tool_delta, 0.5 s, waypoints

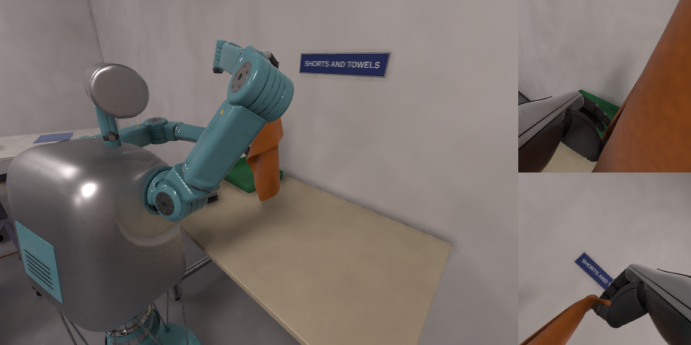R 42 50 867, 46 71 53, 46 -71 53, 2, tips 16 41 122, 16 60 125, 4 57 124. L -6 390 972, 70 71 9, 13 0 -99, 27, tips 15 -26 124, 21 -68 125, 4 -69 125. Base. Camera 1438, 1 42 91, 100 -2 0

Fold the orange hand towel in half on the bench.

R499500500500499501498t502520490i504479491m500492497 L494497505500500500501t500501500i500501500m500500500 B500500500
